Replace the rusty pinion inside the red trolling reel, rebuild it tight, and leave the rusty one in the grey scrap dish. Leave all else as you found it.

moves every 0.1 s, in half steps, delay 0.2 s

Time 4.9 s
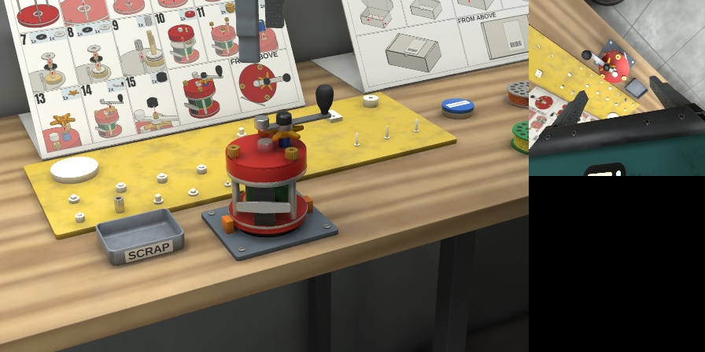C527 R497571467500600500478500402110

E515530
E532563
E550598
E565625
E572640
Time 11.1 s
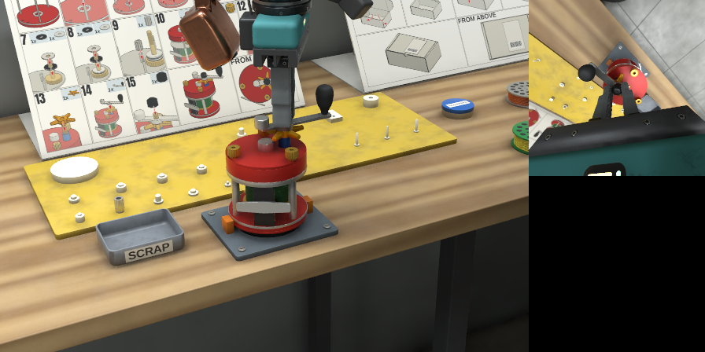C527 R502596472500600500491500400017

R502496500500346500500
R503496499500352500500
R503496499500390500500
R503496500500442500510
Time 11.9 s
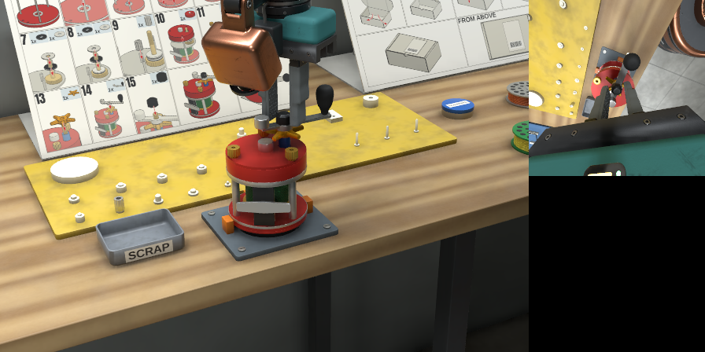C527 R502595472500600500577500436024

R503498500502654501500
R503498499501650503500
R502498499501612502500
R502496500500558502488
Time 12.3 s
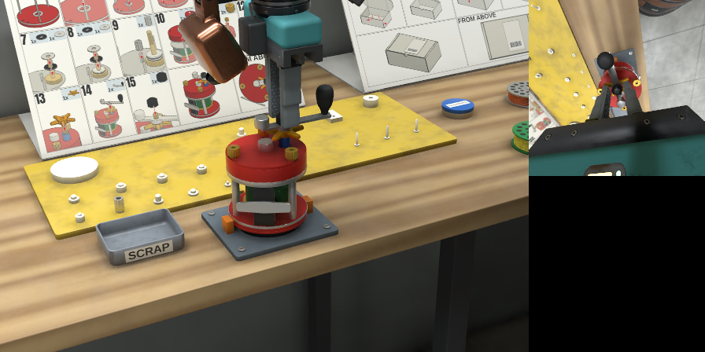C527 R502596472500600500519500402024

R502496500500482500500
R502496500500416500500
R502496500500372500500
R502496500500352500500
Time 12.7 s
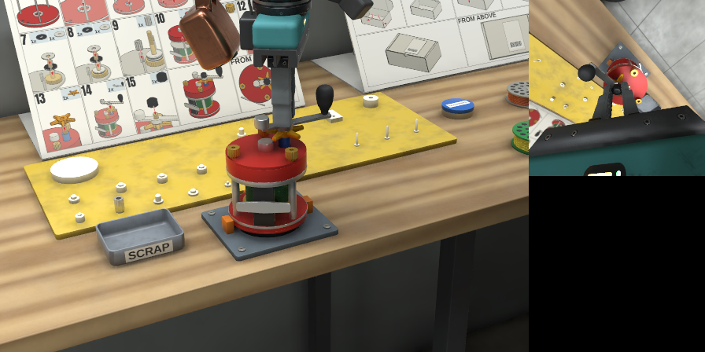C527 R502596472500600500491500400017

R502496500500346500500
R503496499500352500500
R503496499500390500500
R503498500500442500510
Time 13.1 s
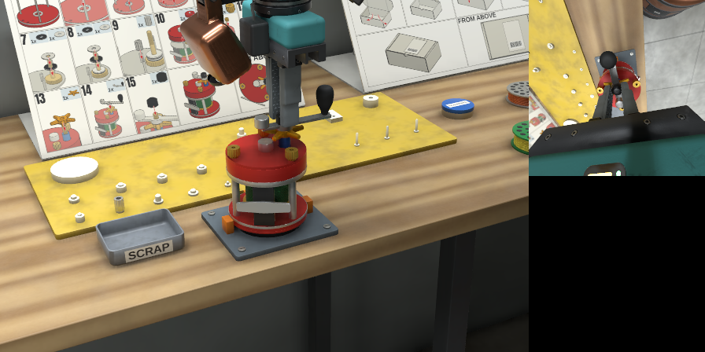C527 R502596472499600500562500422017

R503498500500518500507
R503498501500582500500
R503498501500626500500
R503496500500648500500
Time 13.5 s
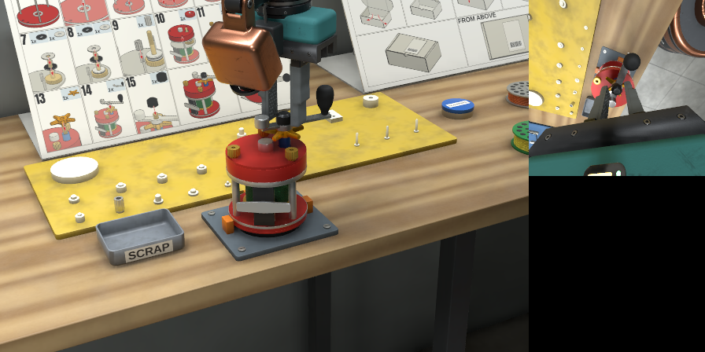C527 R502596472499600500581500442024

R503496500500654500500
R503496499500650500500
R502498499500610500500
R502498500500558500488
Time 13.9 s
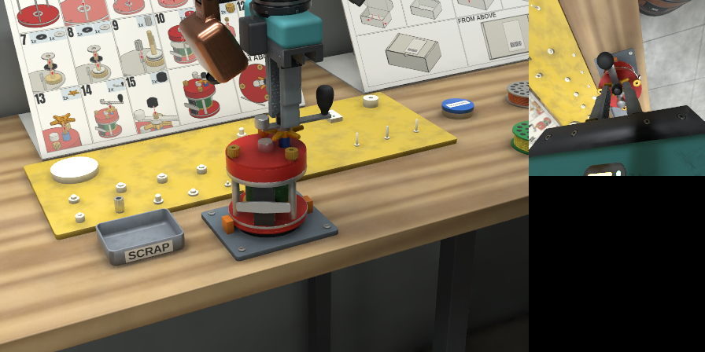C527 R502595472500600500509500400024

R502498500500482502500
R502498500500418502500
R502498500500374502500
R502498500500352500500
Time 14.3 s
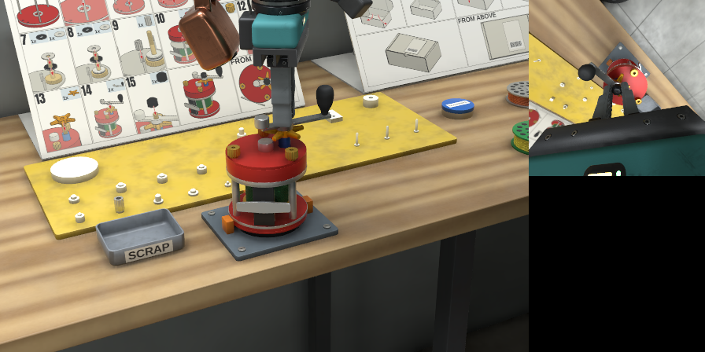C527 R502596472500600500491500400017

R502498500500346500500
R503498499500352500500
R503498499500390500500
R503498500500442500510
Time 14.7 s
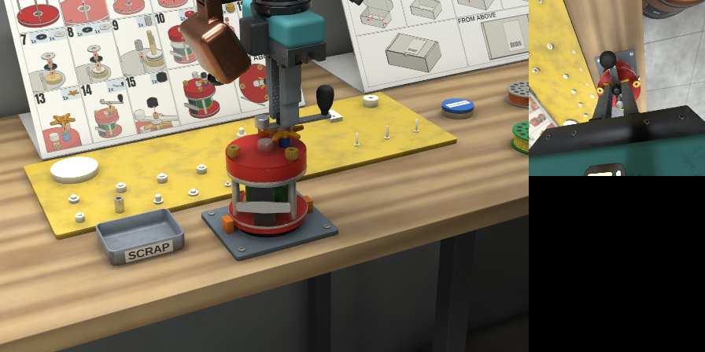C527 R502596472500600500570500428017

R503498500500518500507
R503496501500582500500
R503496501500626500500
R503496500501646502500
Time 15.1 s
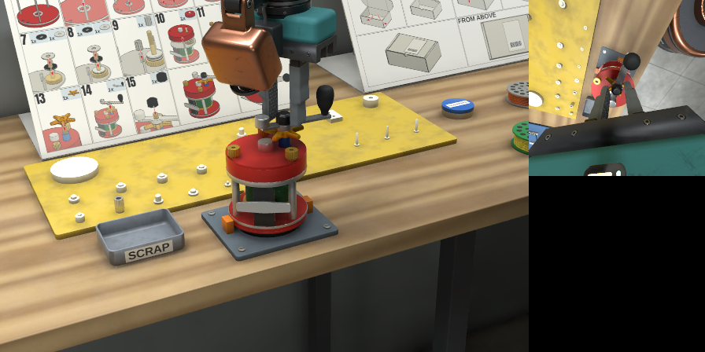C527 R502596472500600500581500442024

R503498500502654501500
R503498499502650501500
R502498499500612500500
R502498500500558500488
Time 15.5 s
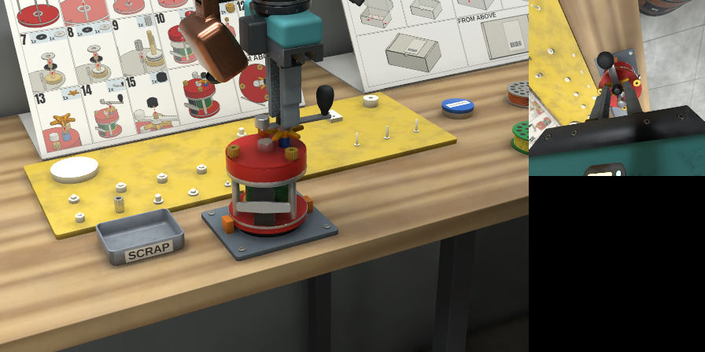C527 R502596472500600500509500400024

R502496500500482500500
R502496500500416500500
R502496500500372500500
R502496500500352500500
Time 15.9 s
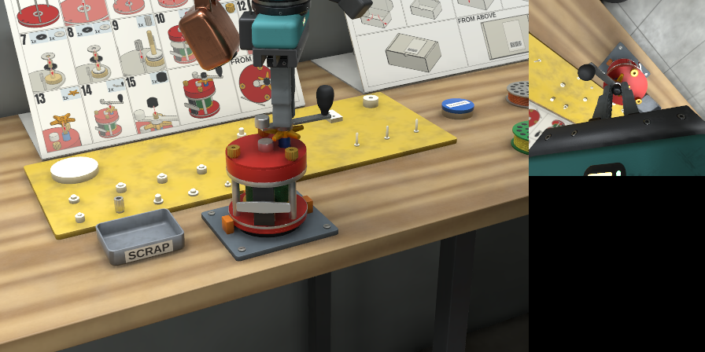C527 R502596472500600500498500400017

R502496500500346500500
R503496499499352502500
R503496499499390502500
R503496500499434501500
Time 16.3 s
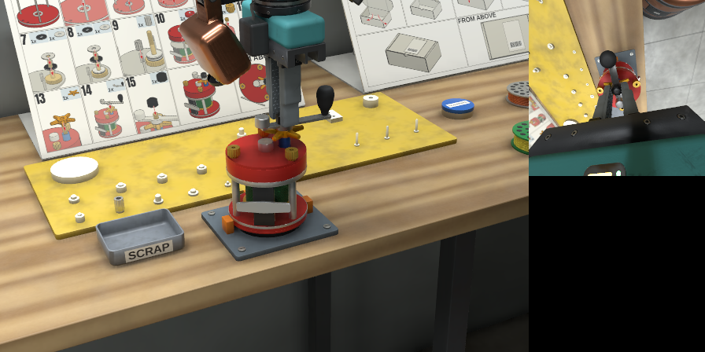C527 R502596472500600500562500422017

hold
R502496499500490500500
hold
hold
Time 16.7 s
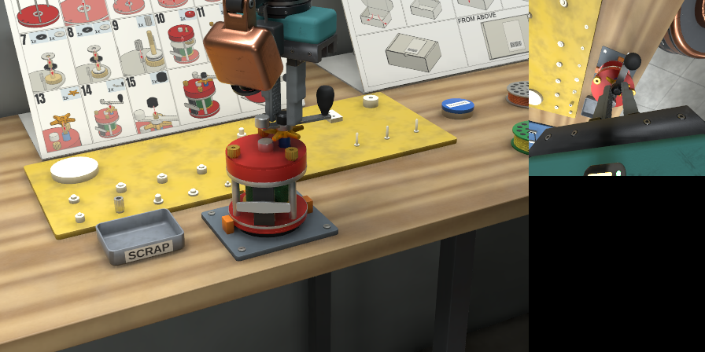C527 R502596472499600500587500451017

R502496499500546500510
R502496499500594500507
R503498501500634500500
R503498500500650500500
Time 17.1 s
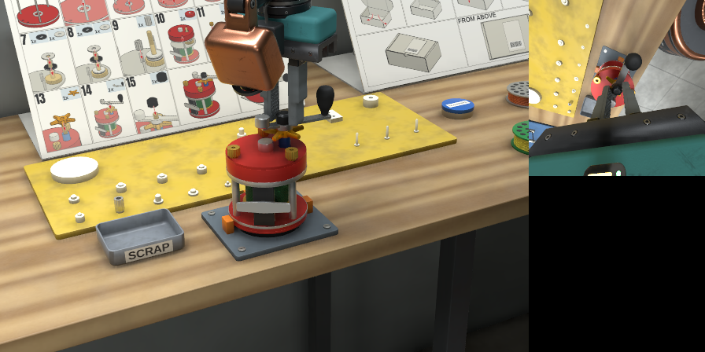C527 R502595472499600500582500443026

R503498500500654500500
R503498499500648500500
R502498501500610500500
R502498500500558500488
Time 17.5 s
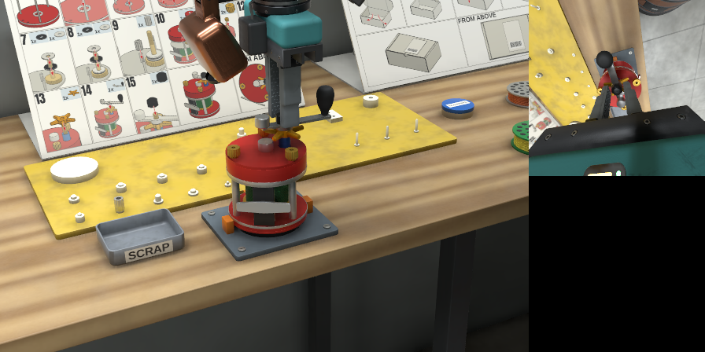C527 R502595472500600500519500402024

R502496500500482500500
R504496499500418502500
R504496499500374502500
R504496500500352500500
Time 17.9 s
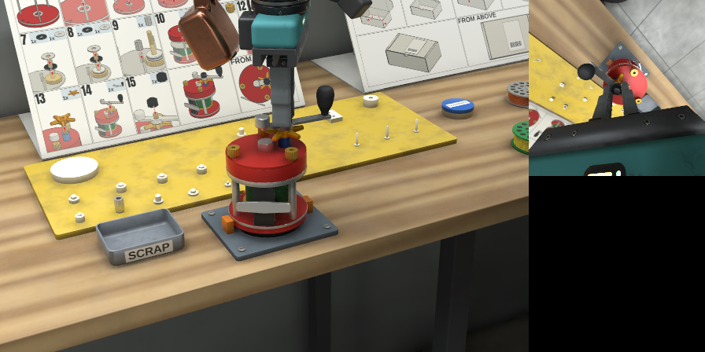C527 R502596472500600500492500400017

R504496501500346500500
R503496499500352500500
R503496499500390500500
R503496500500442500510
